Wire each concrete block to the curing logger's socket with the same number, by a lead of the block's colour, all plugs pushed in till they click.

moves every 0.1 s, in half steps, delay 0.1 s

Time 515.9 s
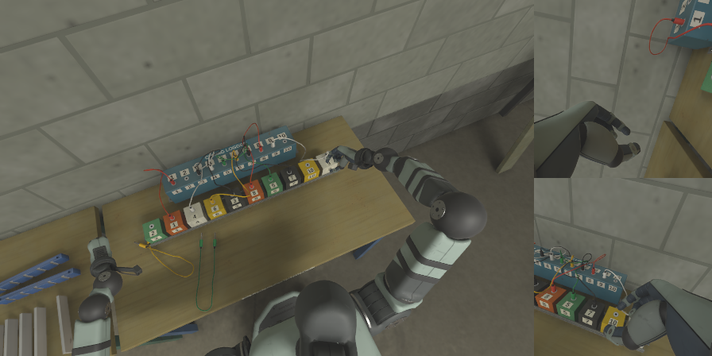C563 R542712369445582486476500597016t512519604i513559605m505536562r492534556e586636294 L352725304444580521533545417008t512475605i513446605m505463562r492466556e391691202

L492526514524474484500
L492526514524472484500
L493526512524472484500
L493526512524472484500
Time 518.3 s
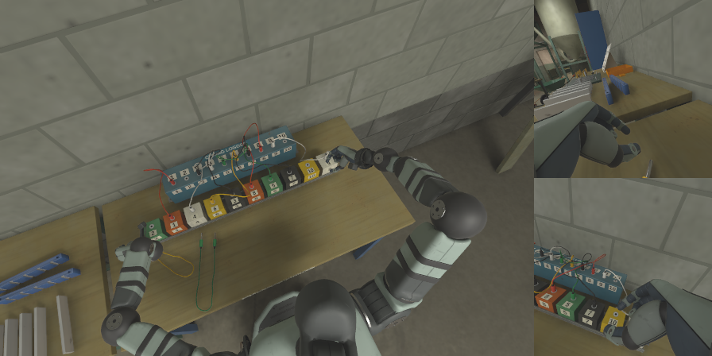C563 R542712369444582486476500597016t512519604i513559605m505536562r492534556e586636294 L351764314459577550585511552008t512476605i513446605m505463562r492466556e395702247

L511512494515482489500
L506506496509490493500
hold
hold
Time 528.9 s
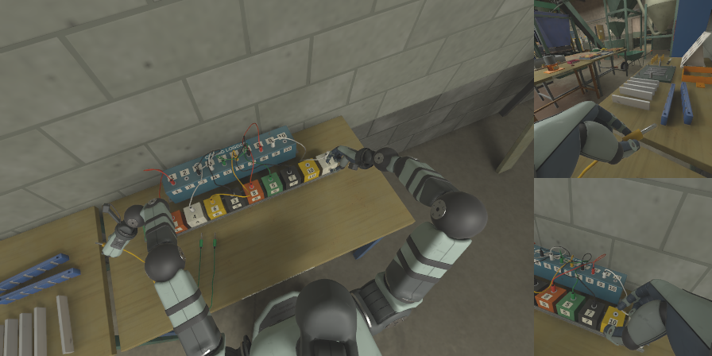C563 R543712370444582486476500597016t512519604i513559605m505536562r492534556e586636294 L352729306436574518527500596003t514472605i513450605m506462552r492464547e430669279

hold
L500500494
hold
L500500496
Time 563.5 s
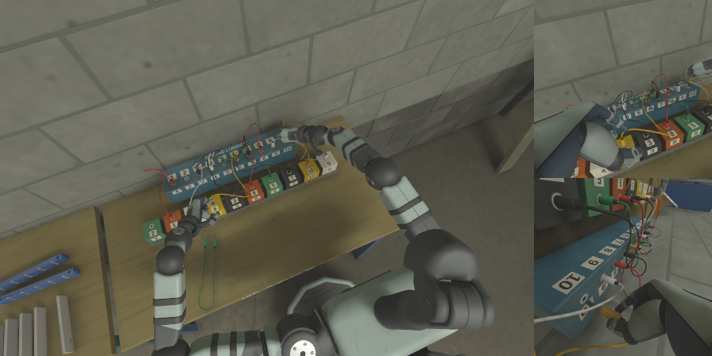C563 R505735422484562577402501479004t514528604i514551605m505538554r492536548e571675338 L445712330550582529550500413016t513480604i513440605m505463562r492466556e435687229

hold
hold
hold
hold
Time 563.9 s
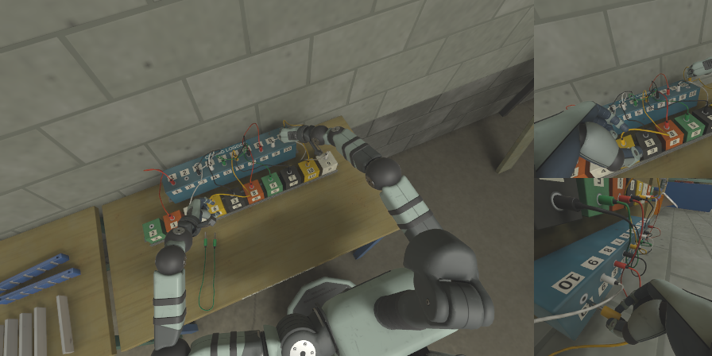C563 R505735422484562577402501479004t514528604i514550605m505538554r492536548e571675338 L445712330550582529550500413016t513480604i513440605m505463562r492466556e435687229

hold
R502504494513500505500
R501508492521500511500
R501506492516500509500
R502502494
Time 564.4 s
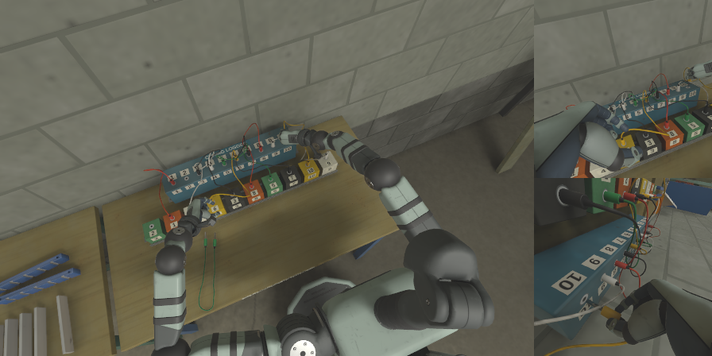C563 R504736421481553583402498479004t514528604i514550605m505538554r492536548e569674337 L445712330550582529550500413016t513480604i513440605m505463562r492466556e435687229

R503504497502500501500
R503508499
R503510499
R503506499
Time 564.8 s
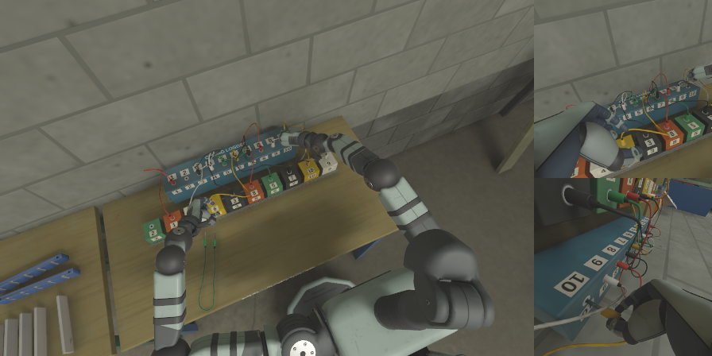C563 R504737421481553583402498479004t514528604i514550605m505538554r492536548e569675337 L445712330550582529550500413016t513480604i513440605m505463562r492466556e435687229

R503502497
hold
hold
hold
R501500498t500505499i500494498
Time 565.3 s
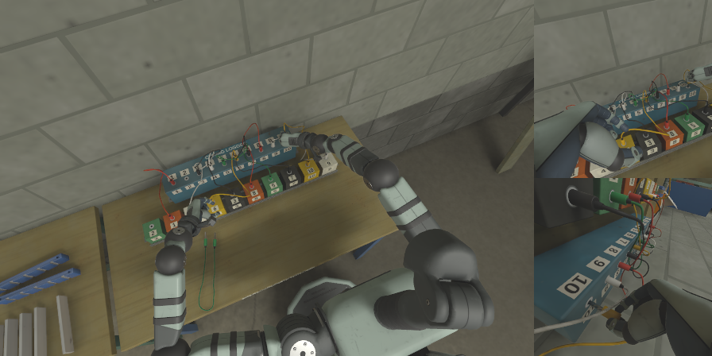C563 R504738421481553583402498479004t514528604i514550605m505538554r492536548e569675337 L445712330550582529550500413016t513480604i513440605m505463562r492466556e435687229

R501502498499500497500t501506499i501493498m500500499r500500499
R503508499
R503514499t499507498i501494498
R503518497t499508498
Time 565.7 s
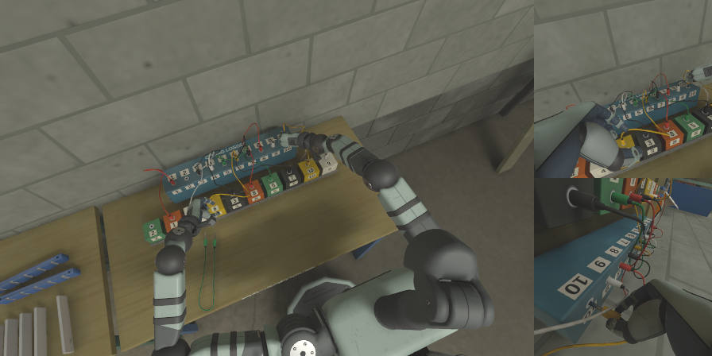C563 R504739421481553583402499479003t514528604i514550604m505538553r492536547e569676337 L445712330550582529550500413016t513480604i513440605m505463562r492466556e435687229

R505518498
R505520498t501509497i501491497
R505520498t503511497i502489497
Rt503513496i502487496
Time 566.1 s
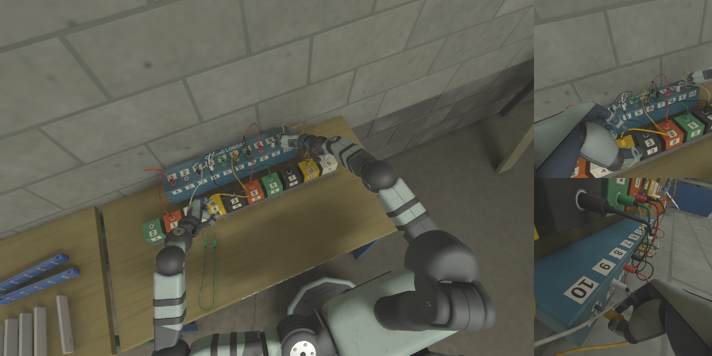C563 R504742421481553583402499479003t511529604i513550604m505538553r492536547e568678338 L445712330550582529550500413016t513480604i513440605m505463562r492466556e435687229

Rt503514495i502485495
Rt504517494i503483493
Rt504518493i504482492
Ri503483493
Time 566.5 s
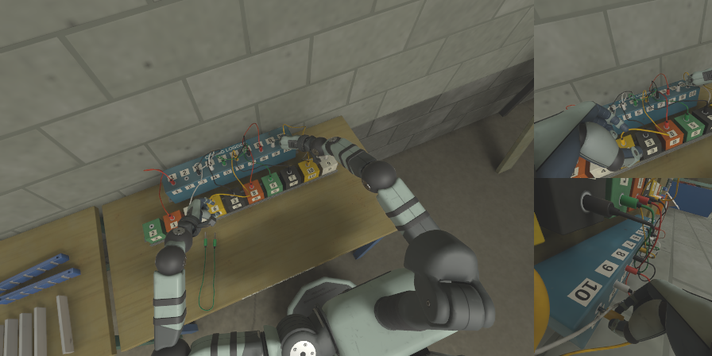C563 R504742421481553583402499479002t511529604i515549605m505538553r492536547e568678338 L445712330550582529550500413016t513480604i513440605m505463562r492466556e435687229

R504504500t503511496i501488495m500500502r500500501
R504500500t501500499i494500499m500499506r500499504
R504496502t502492501i498509501m500499507
Rt503491501i498511501m500500505r500498506
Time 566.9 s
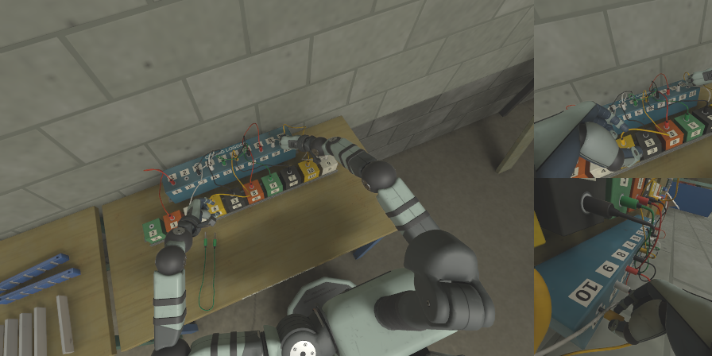C563 R504743421482554582402499479004t511527604i515550604m506537558r492535550e568678338 L445712330550582529550500413016t513480604i513440605m505463562r492466556e435687229

Rt502491501i497512501m500500504r500499505
R502492496497500501500t501495500i497509500
R500478500486500497500t500499500i498507500
R499464502475500492500i498504500
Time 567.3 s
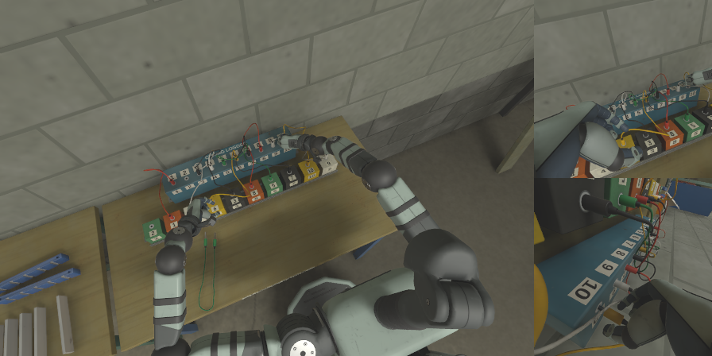C563 R504740421483559579402499479017t513519604i512561605m506537562r492534555e569678338 L445712330550582529550500413016t513480604i513440605m505463562r492466556e435687229

R502472501479500494500
R504488500
Ri501497500
Ri501496500
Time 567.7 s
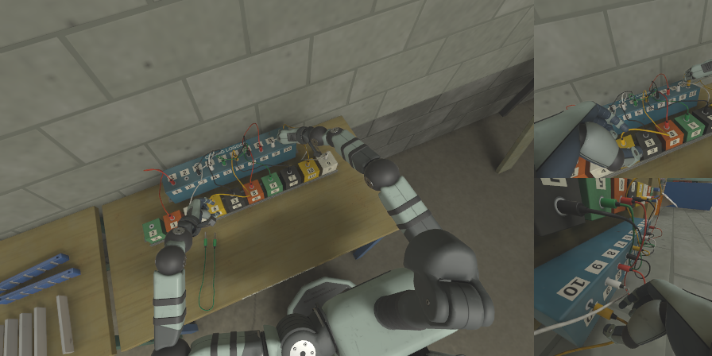C563 R504738421484565574402500479017t513520605i512563605m506537562r492534555e570678339 L445712330550582529550500413016t513480604i513440605m505463562r492466556e435687229

R503498499
R500496500
R497494503t499502500
R499498502t500505500i500496500
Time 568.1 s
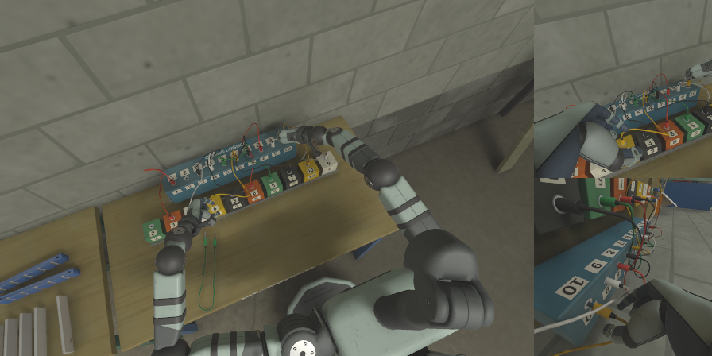C563 R503737422484565575402500479015t513520605i513559605m506537562r492534555e570678339 L445712330550582529550500413016t513480604i513440605m505463562r492466556e435687229

Ri500495500
Rt500505500i500495500
R503500497t500504500i500495500
Rt500504500i501495500
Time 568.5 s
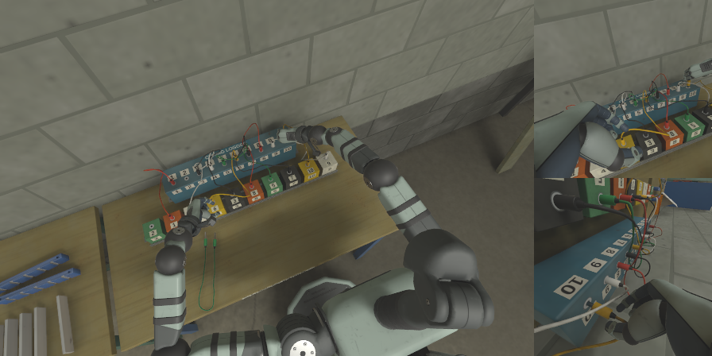C563 R503738422484565575402500479006t513526605i513554605m506537562r492534555e570679339 L445712330550582529550500413016t513480604i513440605m505463562r492466556e435687229

Rt500505500i501495500
Rt500505500i501495500
Rt499505500i500495500
Rt500505500i500495500
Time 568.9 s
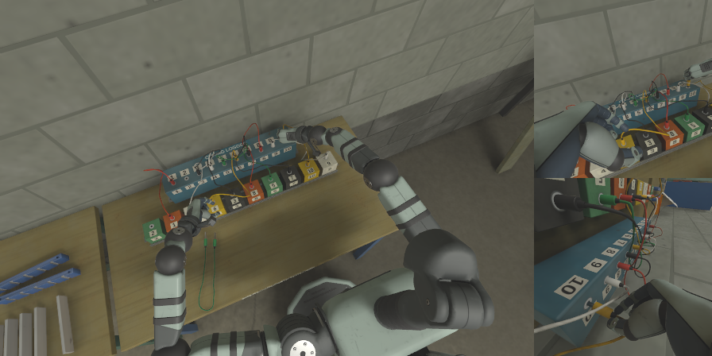C563 R503738422484565575402500479000t513530605i514549606m506537562r492534555e570679339 L445712330550582529550500413016t513480604i513440605m505463562r492466556e435687229

R503500497t500500499i500495500
R503510497t500499500i501495500
R504522495t501507498i501494498
R505532493t502513496i502490496m500500497r500500497
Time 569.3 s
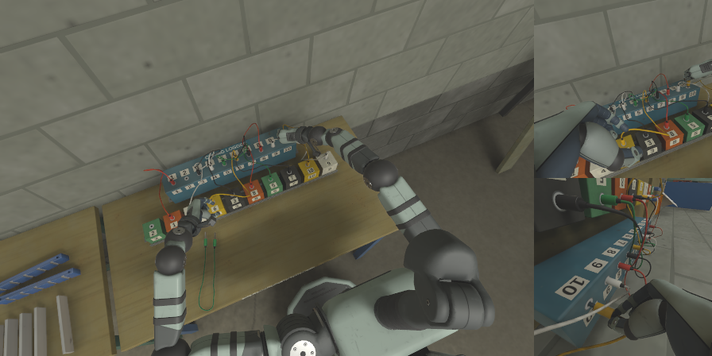C563 R503739422484564575402500479000t512530605i514545606m506537562r492534555e570680339 L445712330550582529550500413016t513480604i513440605m505463562r492466556e435687229

R507542494t503519493i502487493
R507552492t503521492i503483492
R507558492t504523491i504481490m500500497r500500498
R505552489t504523490i504478489r500500498
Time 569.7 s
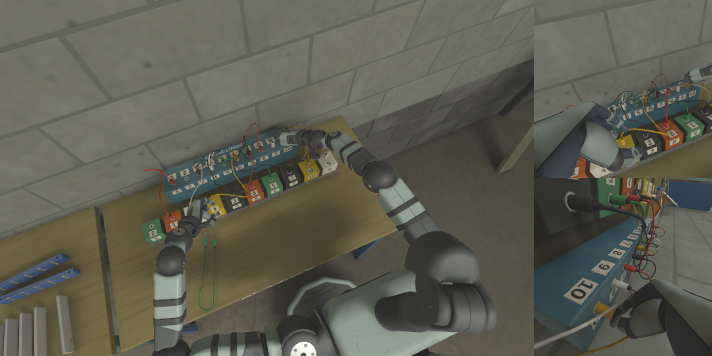C563 R504743422483562576402499479000t506536603i514546606m506537558r492534552e570683340 L445712330550582529550500413016t513480604i513440605m505463562r492466556e435687229

R506554485m500500497r500500498
R506544485m500500497r500500498
R506536485t512519493r500500498
R505518487
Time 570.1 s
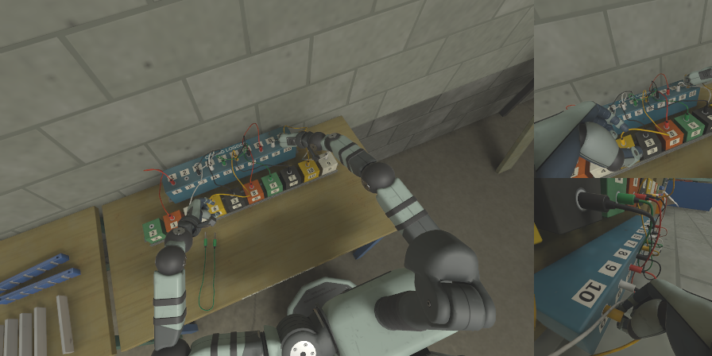C563 R503745423483562576402499479000t501538601i514545606m506537555r492534550e570685340 L445712330550582529550500413016t513480604i513440605m505463562r492466556e435687229

R505500489m500501498r500501498
R504484491
R502472490
R502472490
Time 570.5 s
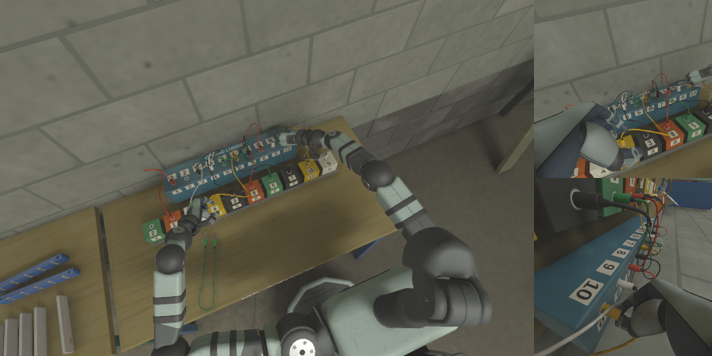C563 R503744423484565574402500479000t506538603i515544605m506538553r492535548e570683340 L445712331550582529550500413016t513480604i513440605m505463562r492466556e435687229

R503476488t508518492r499501499
hold
hold
hold
R503478486i503479490 L487496512502490501500
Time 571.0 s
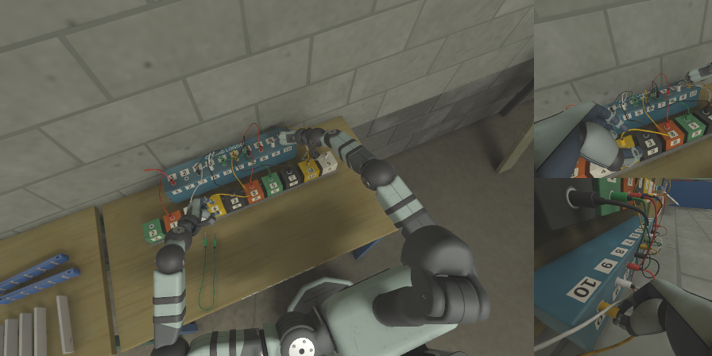C563 R503743423485565574402500479000t508538603i515544605m506538553r491536547e570682340 L445712331550582529550500413016t513480604i513440605m505463562r492466556e435687228

Rt506510496i502487494m500500502r501499502 L464496529503478499500
Rt504494500i499502498m500499506r501499504 L442510537503468497500
R503482486t504483501i498512499r501498508 L426526532505464498500
Rt501481501i493514499m500500505 L422546516504464500500
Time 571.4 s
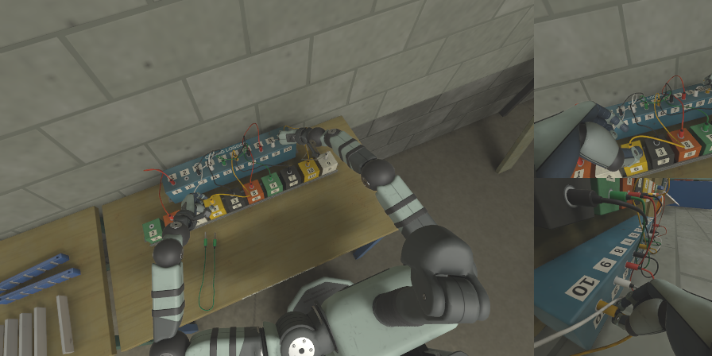C563 R503742423484565575402500479000t511536603i518547605m506537557r492535550e570681340 L435714338545581538564500423016t513480604i513440605m505463562r492466556e435687232

R504492491t501483501i496514500m500500505 L429564499503464499500
R506490492t500493501i495511500 L436580487503464497500
R512480487t500499500 L447586476505464498500
R522466477 L462586461504464500500
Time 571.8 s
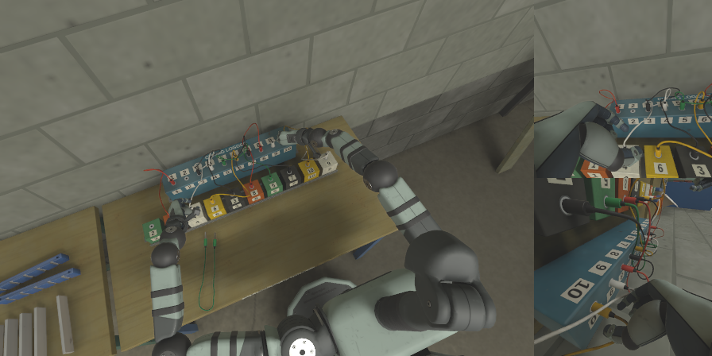C563 R504739421484565575402500479019t513518605i512561605m506537562r492534555e570677338 L420728337535579550582501442016t513480604i513440605m505463562r492466556e435692229

R534462469499500502500i500499500 L474586448504462500500
R543462470493506506500i501496500e521442485 L485584442505464498500
R549468475484514508500i501495500 L494586441503464497500
R548472477478520512500 L505584440503464497500
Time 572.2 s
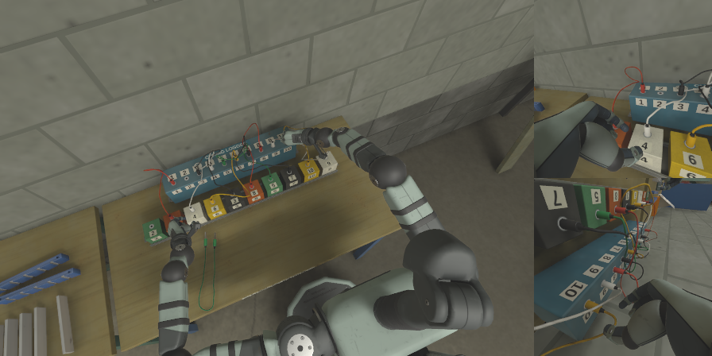C563 R511732415484567573402497482017t513520604i512562605m506537563r492534555e574664335 L414746327521577560594502466016t513480604i513440605m505463562r492466556e436697220

R550474479474524515500 L518582436503464499500
R550476479473524517500 L529572434503464499500
R552476478473524517500 L538564438503464497500
R552478478474522515500 L539546451505468498500
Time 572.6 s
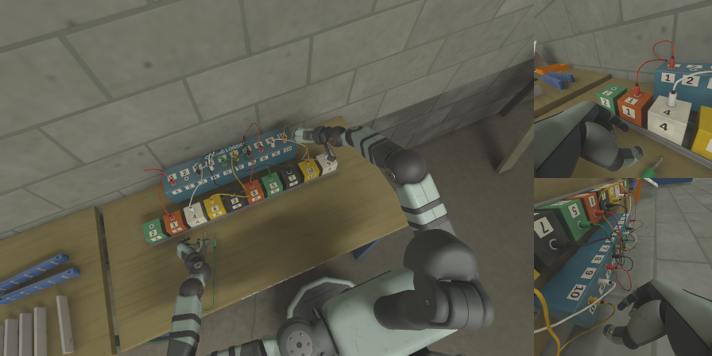C563 R522727410488579560402482503016t513520604i512559605m506537563r492534555e581654332 L418764312503575566600500495016t513480604i513440605m505463562r492466556e438700214

R553480481474522515500 L531530465503476499500
R553482481474522515500 L518514482500486500500
R555482481474524515500
R555482481474524515500
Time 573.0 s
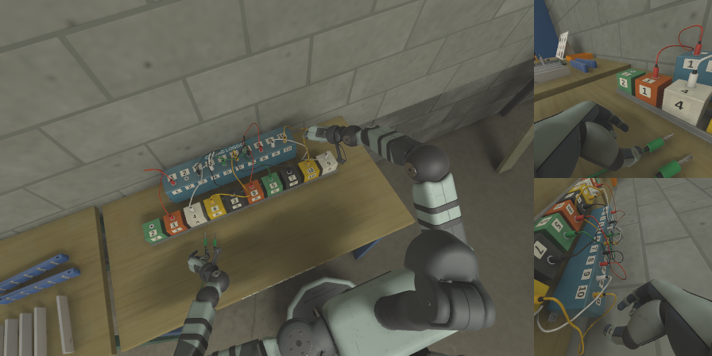C563 R532724406487587548405474520016t513520604i512559605m506537563r492534555e590647330 L422768307495574567600500507016t513480604i513440605m505463562r492466556e438700215

R555482481474524515500 L503498499
R555484481474522515500
R556484484474522515500
R556486484473524517500
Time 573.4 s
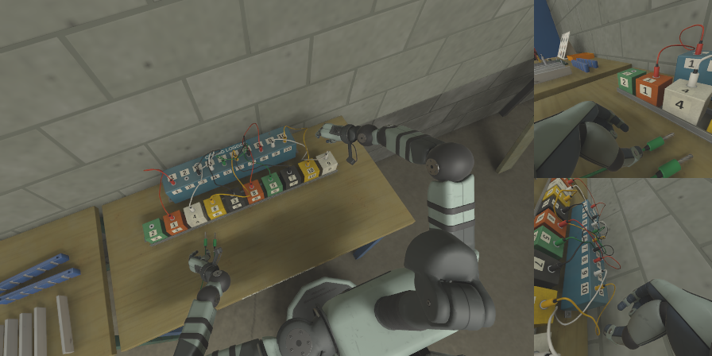C563 R543721402484593534414470541016t513520604i512559605m506537563r492534555e600642327 L422769307495575566600500507016t513480604i513440605m505463562r492466556e438700215

R556486484474524515500
R559488483474524515500
R557486482474522515500
R557488482474522515500
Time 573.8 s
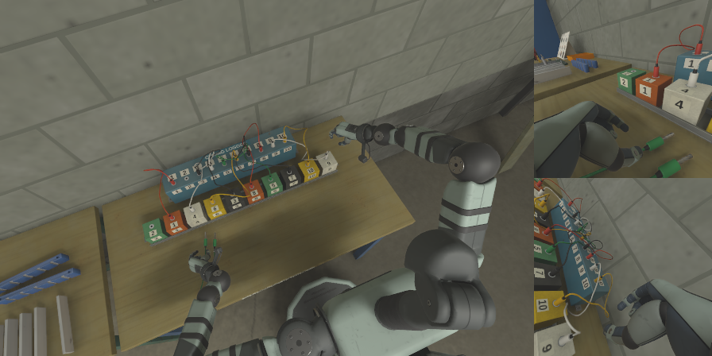C563 R554718399477595519427470561016t513520604i512559605m506537563r492534555e610639324 L422768307495575566600500507016t513480604i513440605m505463562r492466556e438700215

R556488484474522515500
R558490485474524515500
R558490485474524515500
R559490483474522515500
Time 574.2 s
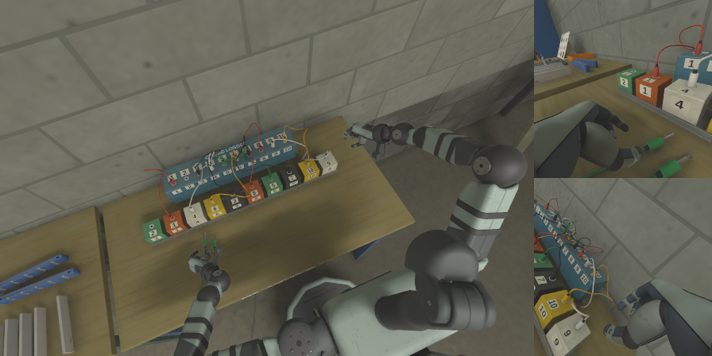C563 R566716395468595506442476577016t513520604i512559605m506537563r492534555e620638320 L422768307495575566600500507016t513480604i513440605m505463562r492466556e438700215

R559490483474522515500
R558490485474524515500
R556490484474524515500
R552492484474522515500
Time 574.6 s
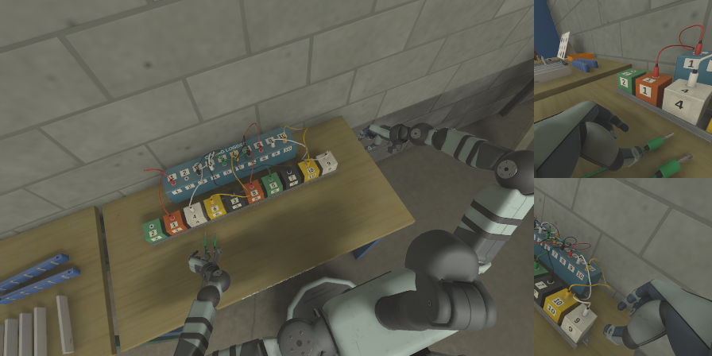C563 R578714392457590494458486590016t513520604i512559605m506537563r492534555e630638316 L422768307495575566600500507016t513480604i513440605m505463562r492466556e438700215

R547494487476522516500
R538496492477520514500
R526498494482516512500
R515498495491508505500
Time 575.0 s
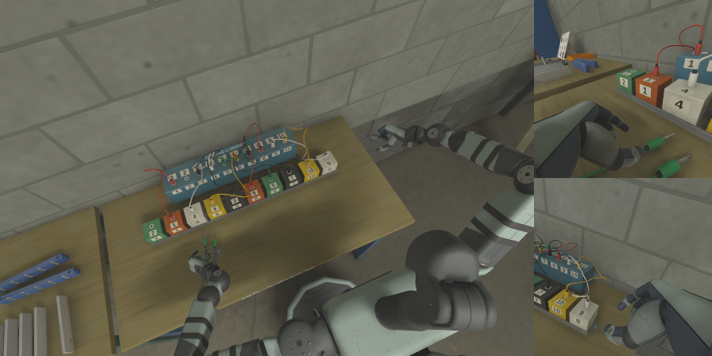C563 R586713389446583487473498596016t513520604i512559605m506537563r492534555e637639313 L422768307495575566600500507016t513480604i513440605m505463562r492466556e438700215

hold
R501498498500500500500
hold
hold
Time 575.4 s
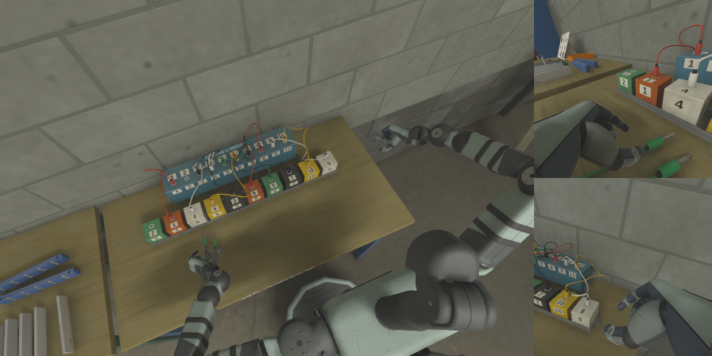C563 R587713389444582486476500597016t513520604i512559605m506537563r492534555e637639313 L422768307495575566600500507016t513480604i513440605m505463562r492466556e438700215

R503500499500500500500
L503500499
hold
R501500498 L503500499
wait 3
L501504518
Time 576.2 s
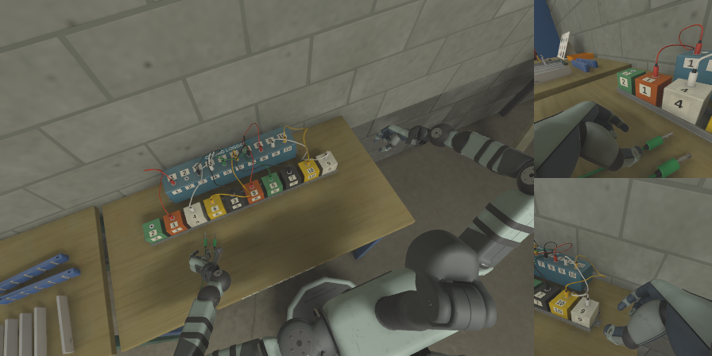C563 R587713389444582486476500597016t513520604i512559605m506537563r492534555e637639313 L422769307495575566600500507016t513480604i513440605m505463562r492466556e438700215

L501512535
L501522539
L500528532e494512547
L499530523
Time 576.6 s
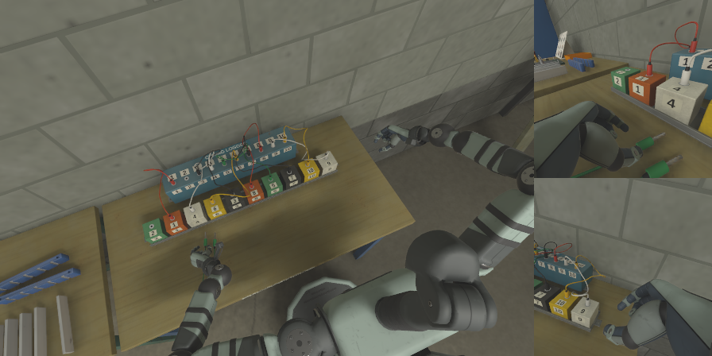C563 R587713389444582486476500597016t513520604i512559605m506537563r492534555e637639313 L422772314495575566600500507016t513480604i513440605m505463562r492466556e435701225

L500528515
L501522509
L501518503
hold
